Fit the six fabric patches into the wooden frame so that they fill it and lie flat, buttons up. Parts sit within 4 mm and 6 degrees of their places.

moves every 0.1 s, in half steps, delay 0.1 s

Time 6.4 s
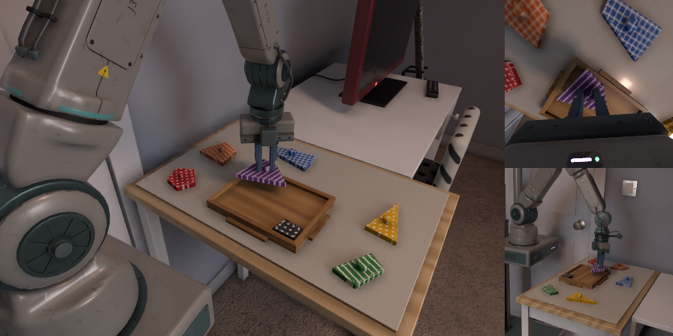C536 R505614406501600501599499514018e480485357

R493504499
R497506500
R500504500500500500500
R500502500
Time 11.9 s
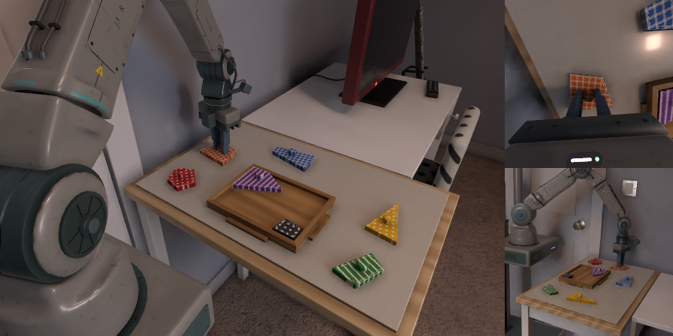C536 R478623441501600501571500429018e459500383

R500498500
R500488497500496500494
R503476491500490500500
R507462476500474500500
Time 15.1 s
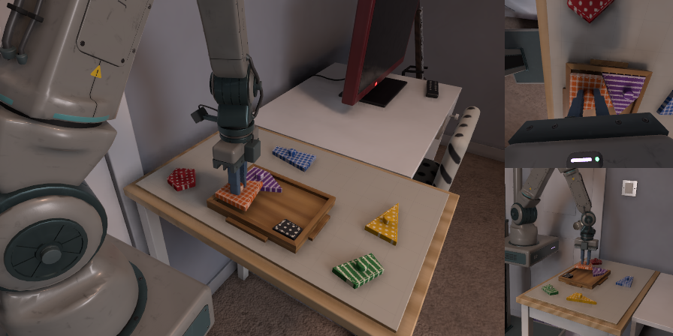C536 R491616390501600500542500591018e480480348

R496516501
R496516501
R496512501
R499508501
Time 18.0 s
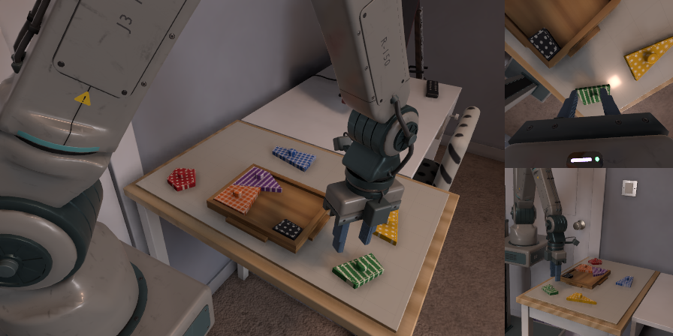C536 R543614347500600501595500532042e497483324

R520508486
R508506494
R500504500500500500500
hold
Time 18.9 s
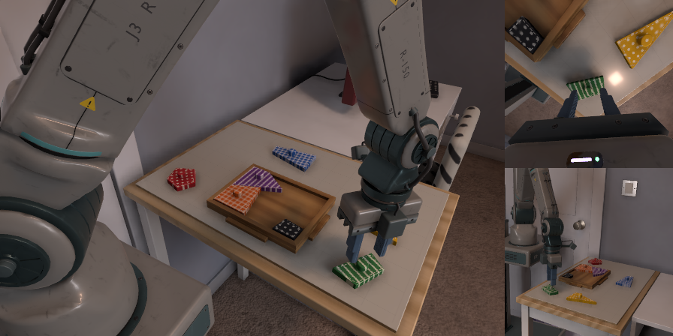C536 R546617345500600500596500526042e501486323

R500526497
R499516501
R500510500500500500471
R500504500
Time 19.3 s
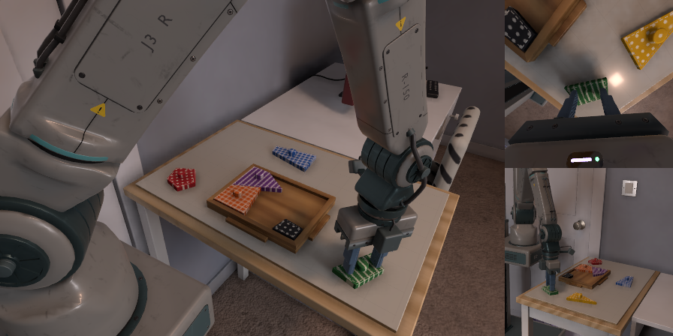C536 R546623344500600501596500526042e504489323

hold
hold
hold
R497490503500504500494
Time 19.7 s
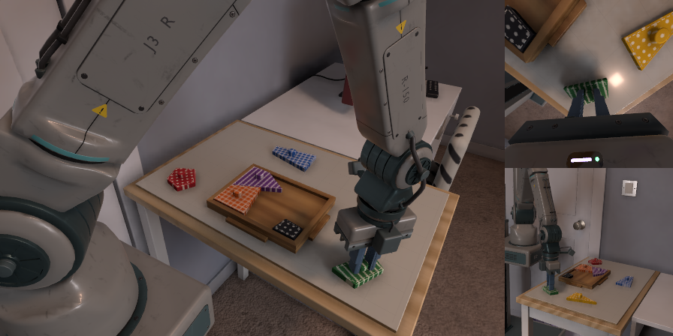C536 R546623344500600501596500526018e505489323

R489478509500508500500
R471466522500522500500
R450460538499538501500
R429464556499556501500
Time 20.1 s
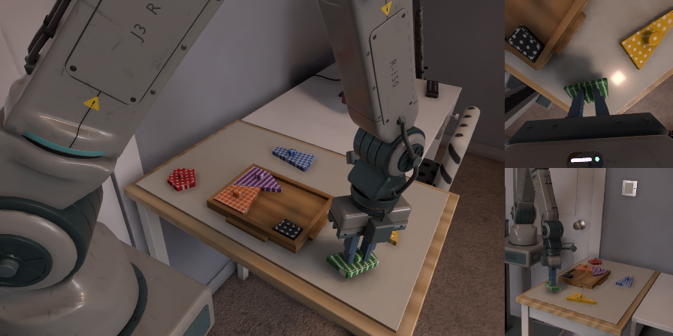C536 R542618347500600502599500515018e501486324

R412474571499568501500
R404488577499576501500
R401496577499578501500
R405500575499576501500
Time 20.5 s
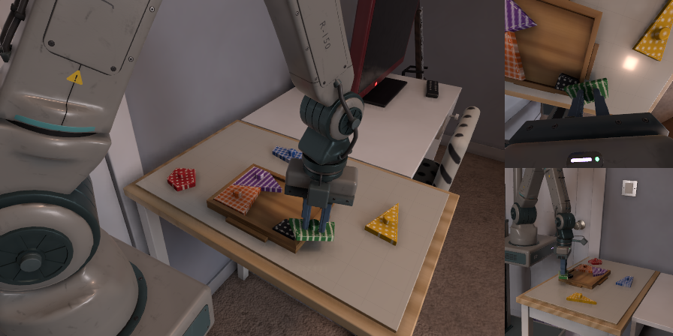C536 R524614361500600501594500467018e487479335

R412498571500570500500
R429500556500558500500
R448502539500542500500
R471504522501524501500
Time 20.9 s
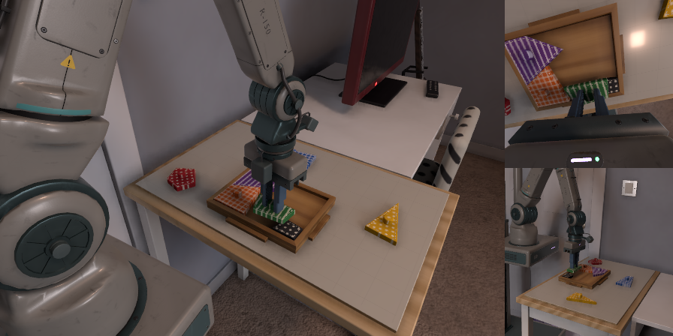C536 R507613374501600500570500429018e475477346

R487504510501510501500
R497504503
R501504501
hold
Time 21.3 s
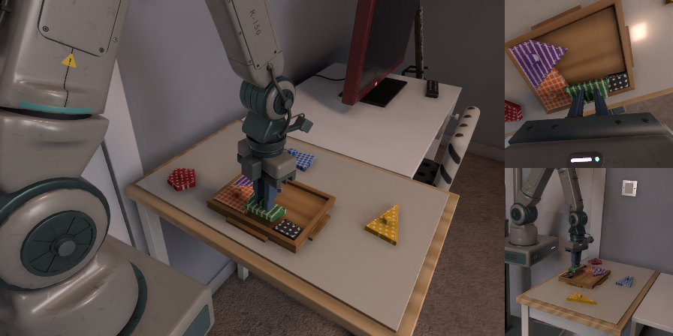C536 R505614376500600501565501424018e473478348

hold
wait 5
R500504500
R500510500499500499500
R501514499
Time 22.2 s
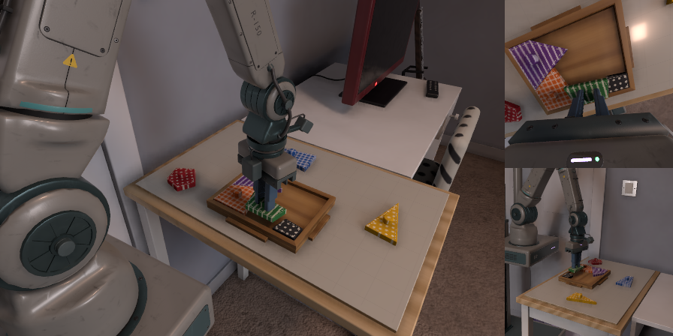C536 R505615376500600501565501424018e473478349

R499516499
R497516497
R496514496
R499512496
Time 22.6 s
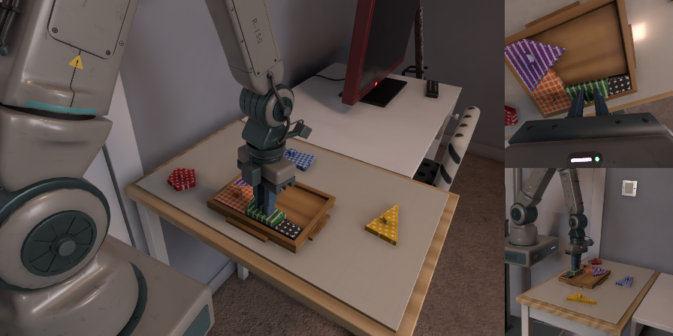C536 R505618376501600500565500424018e475480351

R500508497
hold
hold
hold
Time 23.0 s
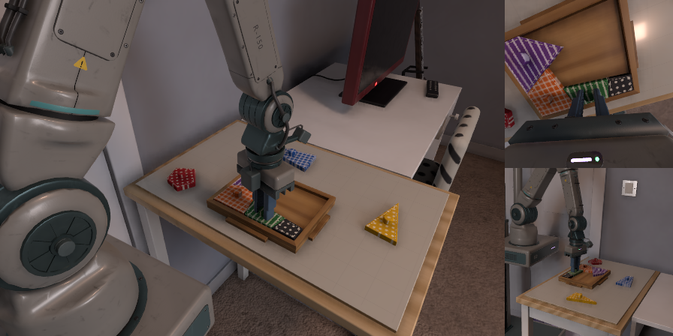C536 R504620375501600500565500424018e476481352

R500500500500500500513
hold
hold
hold
R500494500
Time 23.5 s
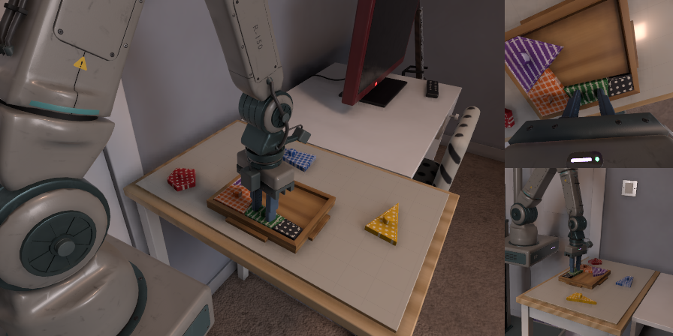C536 R504620375501600500565500424031e476481352

R500486500
R497478500
R496472501500498500500
R486474509499490501500
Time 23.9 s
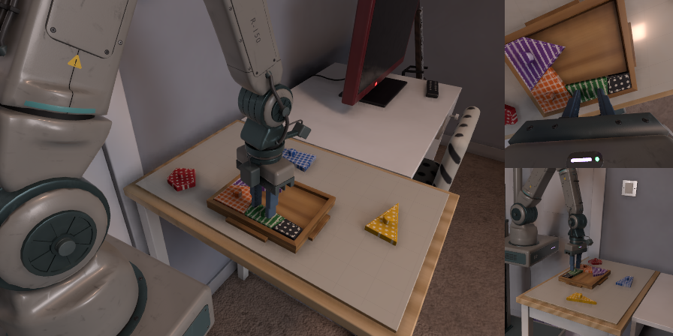C536 R504617375501600500565500424031e474479350

R473482522500476500500
R451492539500458500511
R427498555500438500500
R409500568500424500500
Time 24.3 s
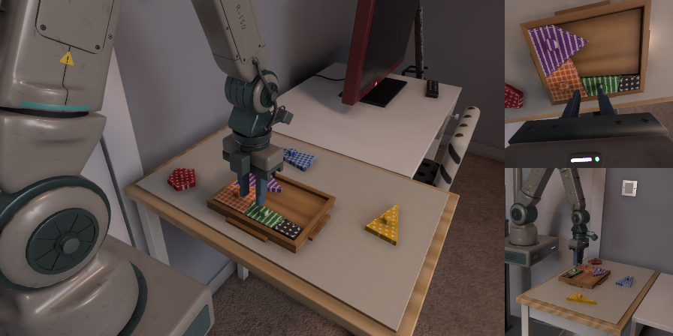C536 R497613381501600500580500440031e470477349

R402502575500418500500
R399500578500416500500
R398500579500414500500
R401500574500418500500
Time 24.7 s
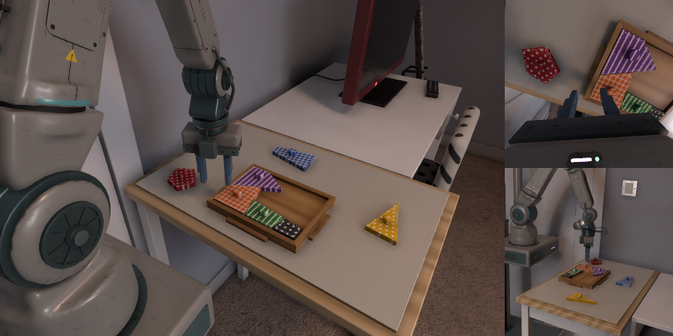C536 R476613396501600500600499494042e463478354

R409504568500424500500
R426506556501438501500
R448510539501456501500
R472510523500476500500
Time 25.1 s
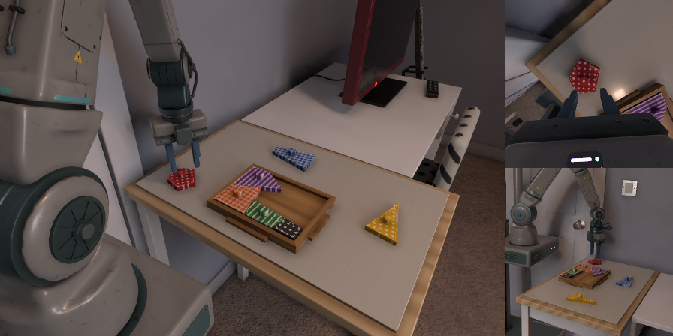C536 R458615409501600500590499543042e458481361

R487508510500490500500
R497506503
hold
hold
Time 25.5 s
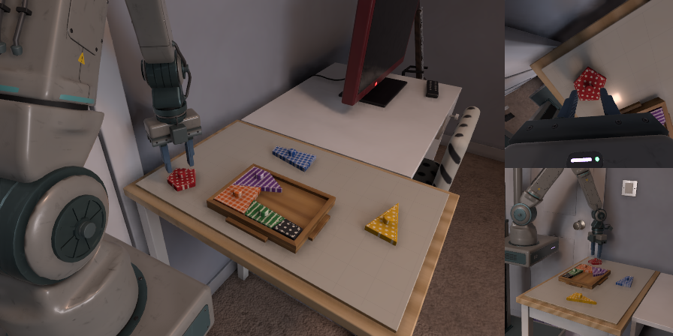C536 R456616411501600500587499550042e457482364

hold
R501514501
R500528503501500501500
R500532503
R500524500
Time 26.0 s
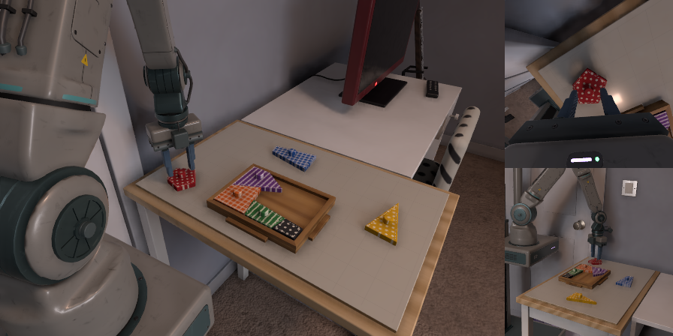C536 R456620412500600501587499550042e457484367

R500516500
R500510500500500500471
hold
hold
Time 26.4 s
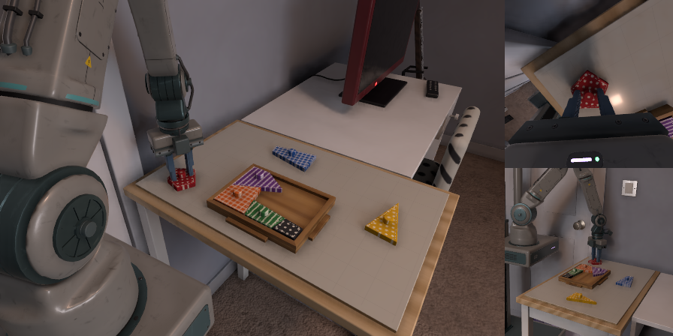C536 R456623412500600501587499550019e458486370

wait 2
R503490500500504500494
R507476496500510500500
R520460491500524500500
R532452484500540500500
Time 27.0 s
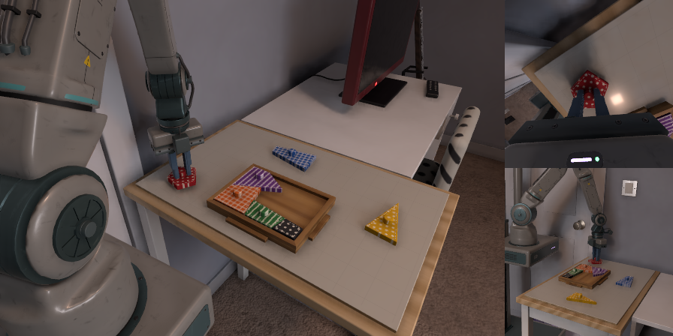C536 R457621412500600501588499547018e458485368

R548452479500560500500
R558460475499574501500
R562476474499580501500
R565490471499584501500
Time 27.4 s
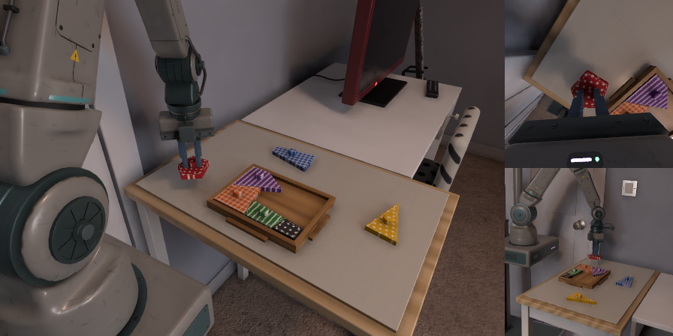C536 R466611408500600501600500510018e458479359

R565498471500584500500
R565500471499584499500
R565500471499584499500
R565500471500584500500
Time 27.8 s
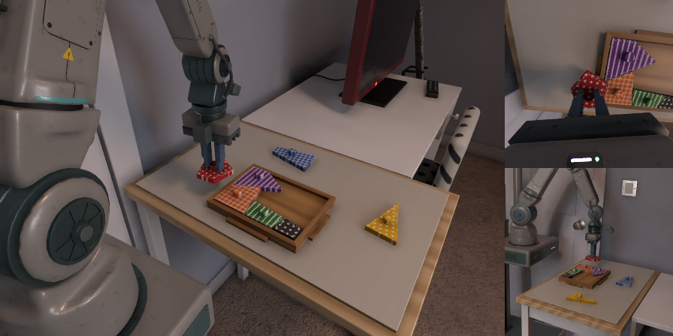C536 R479610402500600501587500451018e460478356

R565500471500584500500
R565500471500584500500
R565498473499584499500
R565498471499584499500
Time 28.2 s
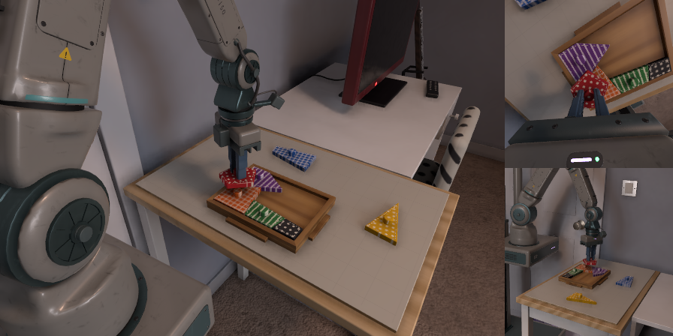C536 R493610396500600501544501410018e462478356

R562500474500580500500
R558502475500576500500
R548506479500560500500
R534510485500542500500e506512517
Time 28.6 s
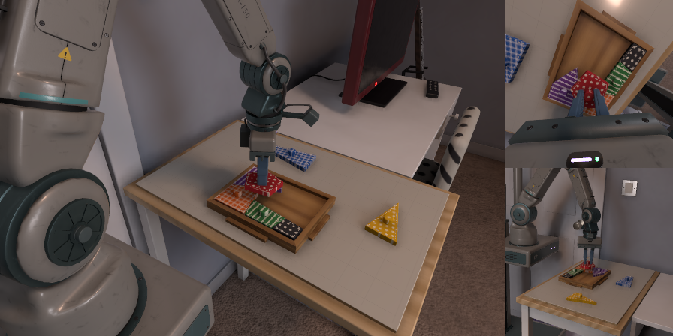C536 R506610390500600500487500401018e465480358

R518514493501524499500e506512517
R506518497499510499500
R501514499
R500510500500500500500
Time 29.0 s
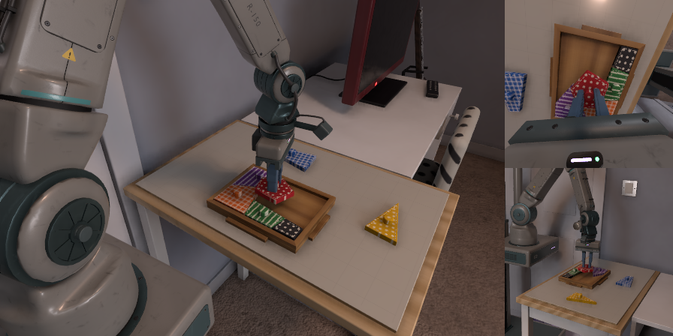C536 R510613388501600500467501406018e466482361

R500506500
hold
hold
hold
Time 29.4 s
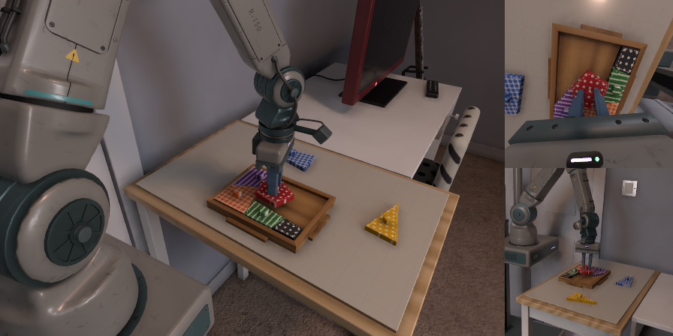C536 R510614388501600500466501406018e467483362

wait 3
R501504499
R501510499500502500500
R500514500
R499516501
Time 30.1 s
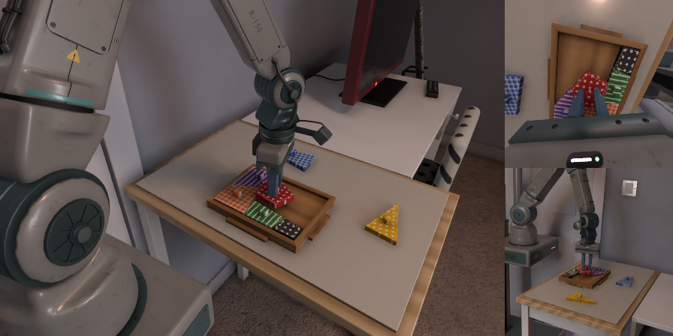C536 R511615388501600500466501406018e468484362

R497516500
R496516501
R496512501
R499508501
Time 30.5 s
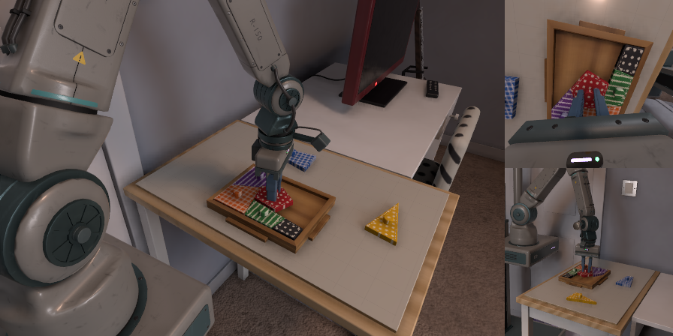C536 R510619388501600500466500406018e469485364

hold
hold
hold
R500500500501500501513
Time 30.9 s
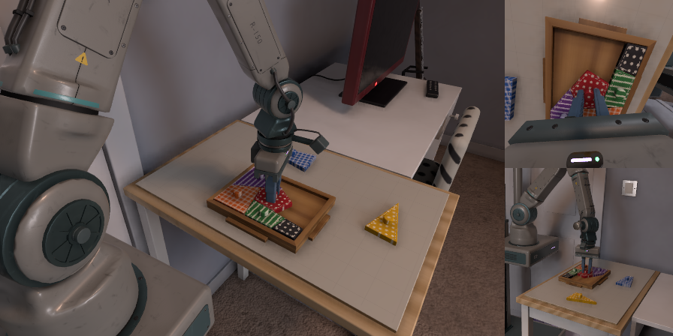C536 R510620388501600500466500406018e470486365

hold
hold
hold
R499494501
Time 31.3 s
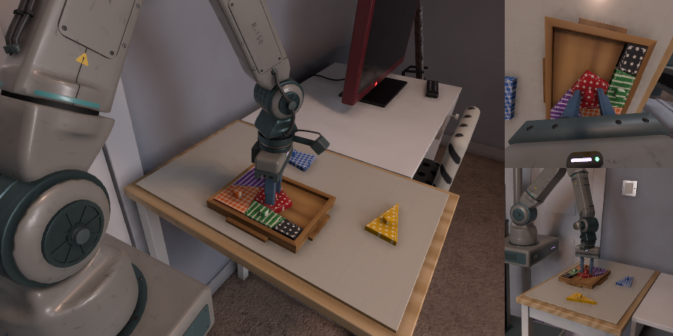C536 R510620388500600501466501406031e470486364

R500486500
R501478499
R503472497
R515474496
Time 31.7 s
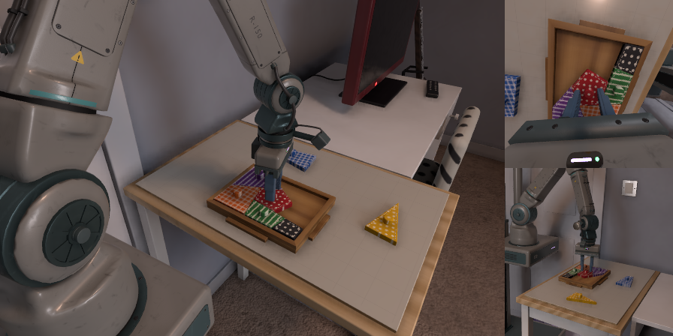C536 R510617388500600501466501406031e469484363

R534482491
R562492482499500499511
R589498475
R607500470
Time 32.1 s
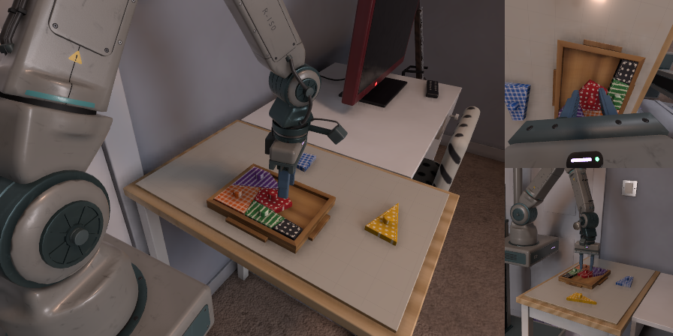C536 R519613386501600500466501406042e470484361

R618500467
R623498466501500499500
R625498465
R618502467
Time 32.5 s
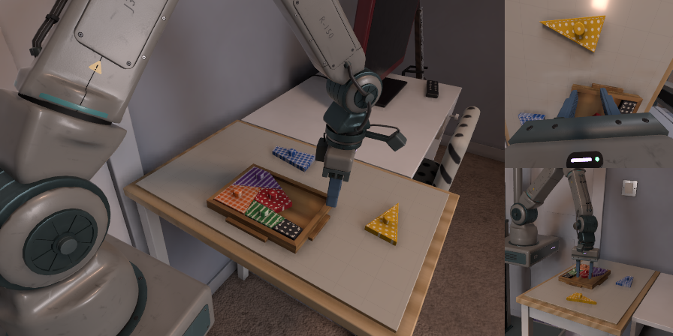C536 R543613379501600501466501406042e483489360

R608504469
R589506475
R562508482
R534510491
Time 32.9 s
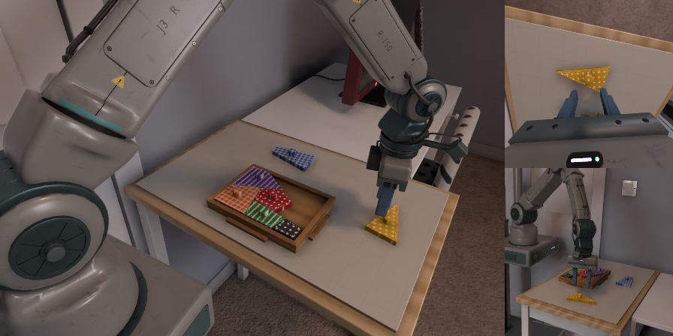C536 R564614374501600500466501406042e497497358

R514508497
R506506500
hold
hold
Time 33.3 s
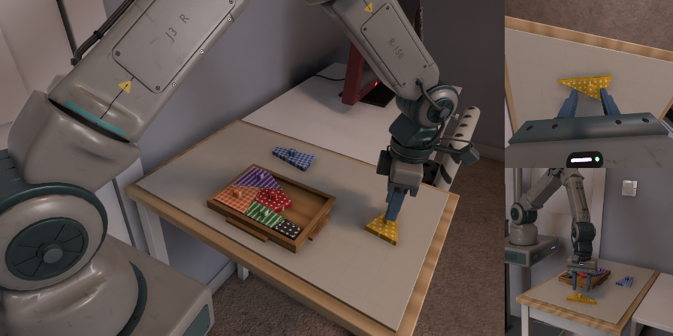C536 R567616373501600500466501406042e500500358

hold
R499514496
R498530493501500501500
R498534493
R499526499
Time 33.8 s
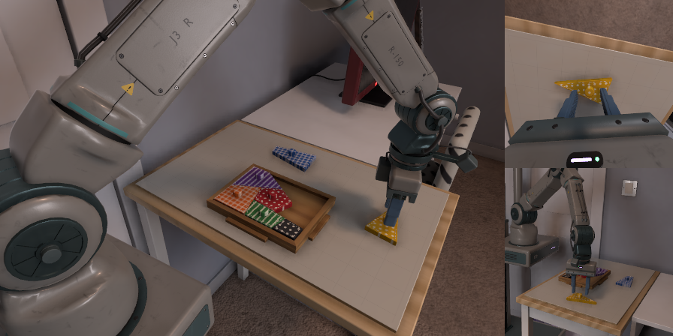C536 R567620372501600501466501406042e502501358

R499516501
R500510500500500500471
hold
hold
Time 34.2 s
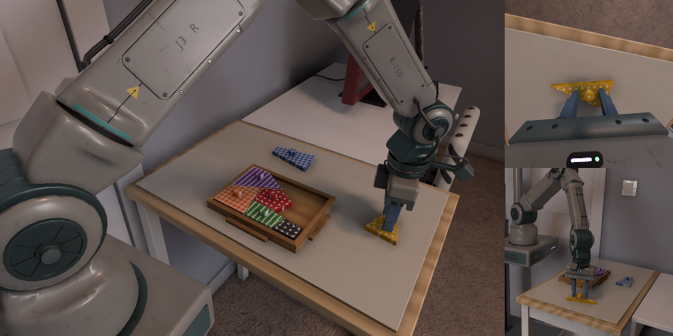C536 R567623372501600501466501406022e503504359

hold
R500498500
R496490501500496500494
R487478507500490500500
R469466517500474500500
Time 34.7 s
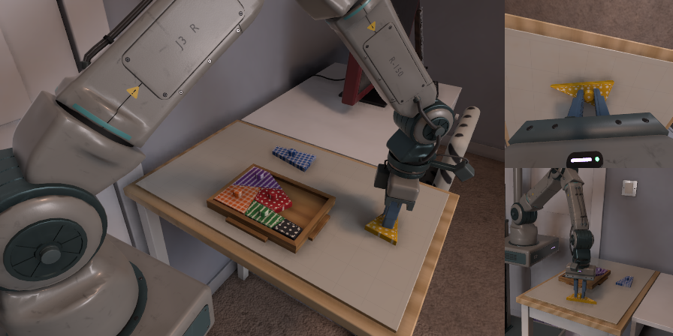C536 R567622372501600501467501406018e503503358

R447460529499456499500
R421464541499436499500
R403474551500420500500
R395486557500412500500
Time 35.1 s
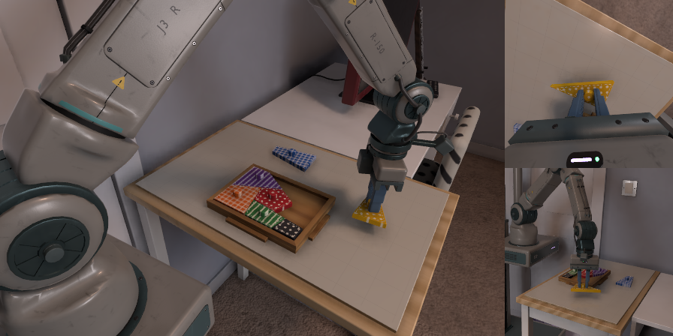C536 R557615377501600501495501400018e495495357

R392494557500410500500
R395498557500414500500
R403500551499420501500
R424500541499436501500
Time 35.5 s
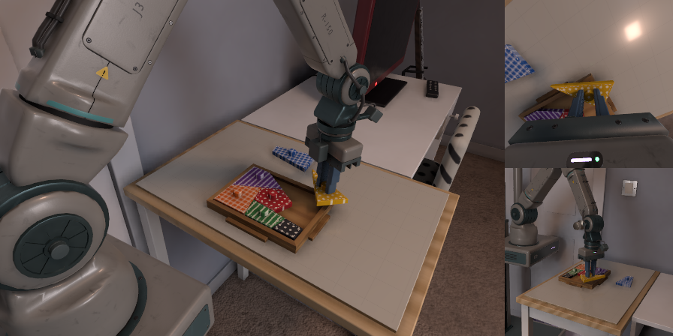C536 R535613389501600501555500417018e486488356

R444502529500454500500
R469504517500474500500
R486506509500488500500
R497504503
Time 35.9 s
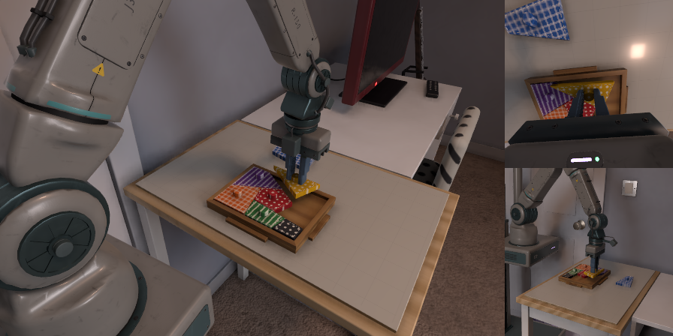C536 R522614395501600500581500441018e482486357

R500504500
hold
hold
hold
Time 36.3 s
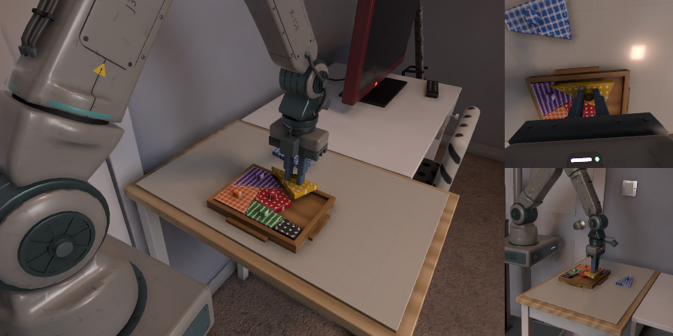C536 R522614396501600500582500443018e482486358

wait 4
R501506499
R501512499
R500516500
R499514501
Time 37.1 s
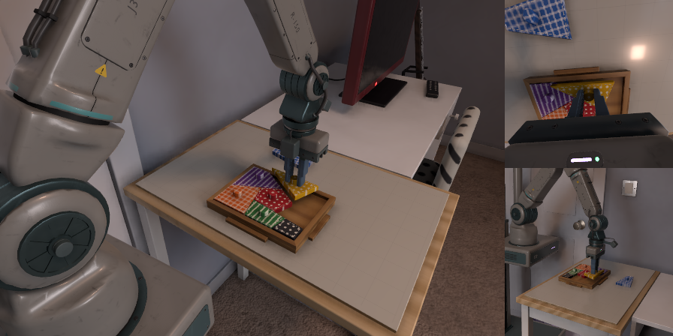C536 R522616396501600500582500442018e482487358

R496514504
R494514506
R496512504
R499508501
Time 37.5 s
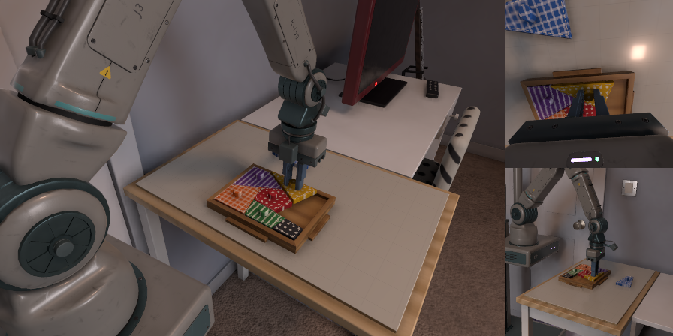C536 R521619396501600500582500442018e483489360

R500504500
hold
hold
R500500500500500500513
hold
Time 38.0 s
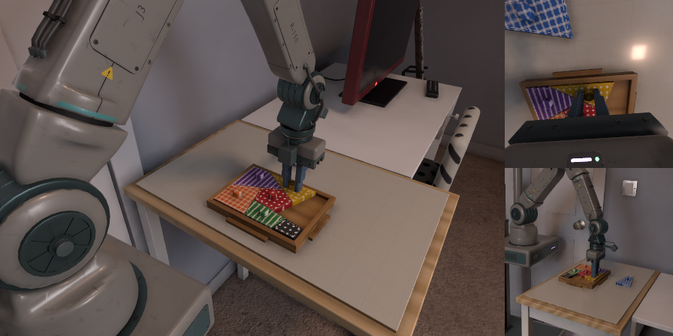C536 R521620397501600500582500442018e484489360

hold
hold
R500494500
R500488500
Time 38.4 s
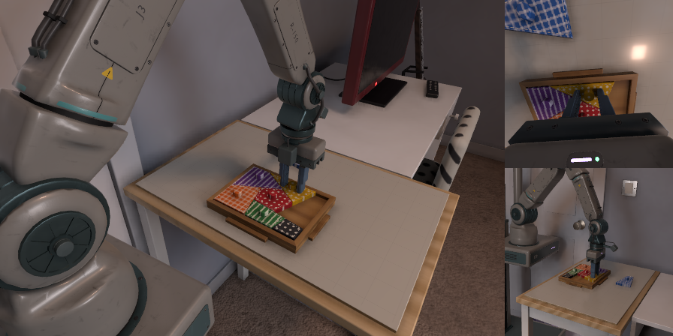C536 R521620397501600500582500442031e484489360

R500478500
R500472503
R502472513
R503482531
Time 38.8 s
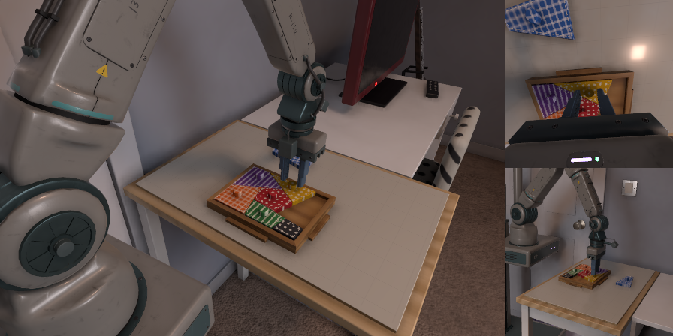C536 R521615397501600501582500442031e482487359

R505492552500500500511
R508498578
R511500595
R512500603
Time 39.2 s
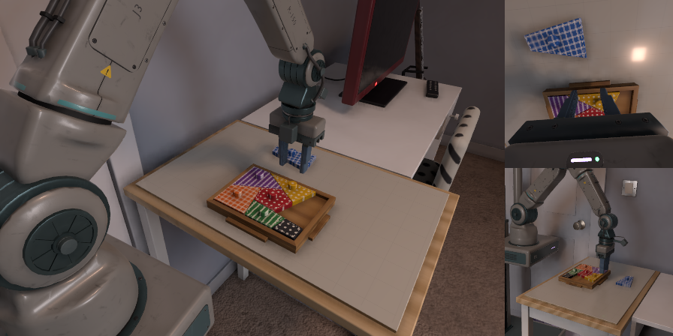C536 R522613410501600500582500443042e481490363

R510502602
R510504596
R508506578
R507508554
